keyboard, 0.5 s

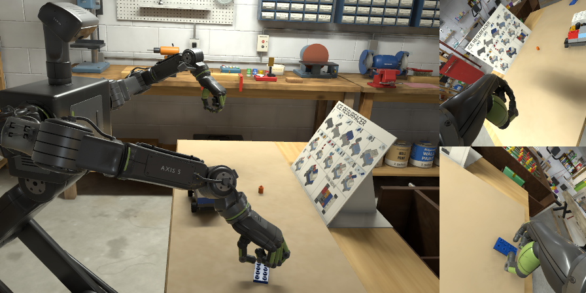R 115 528 730, 1 100 0, 99 -1 -16, 14, tips 17 27 106, 17 67 108, 6 44 75, -10 40 66, -22 39 59. L -8 378 1444, -1 100 -1, -88 0 47, 0, tips 17 -40 106, 20 -52 107, 6 -44 68, -10 -41 60, -22 -41 55. Base. Camera 563, 2 33 94, 100 -5 0

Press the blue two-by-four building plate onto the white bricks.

R> f4 L> a1 s1
